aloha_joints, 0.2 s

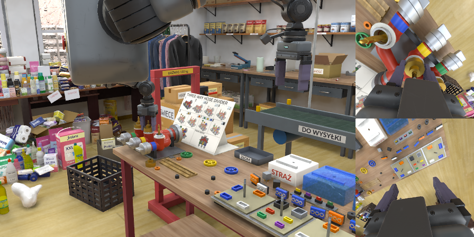R joints 115 15 -113 86 -76 26 160, 529 -77 453, 0 0 -100, 0 -100 0, 94. L joints 3 50 32 47 -79 -51 -97, 288 714 129, 0 0 -100, -79 61 0, 49. Torso joints 657. Base. Camera -109 -877 606, 32 91 -25, 94 -34 -2
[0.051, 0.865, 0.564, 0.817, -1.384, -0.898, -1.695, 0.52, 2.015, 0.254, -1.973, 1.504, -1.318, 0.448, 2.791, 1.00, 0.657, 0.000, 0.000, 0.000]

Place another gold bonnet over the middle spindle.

[0.050, 0.868, 0.555, 0.815, -1.382, -0.886, -1.813, 0.63, 2.016, 0.254, -1.973, 1.503, -1.319, 0.448, 2.790, 1.00, 0.656, 0.000, 0.000, 0.000]
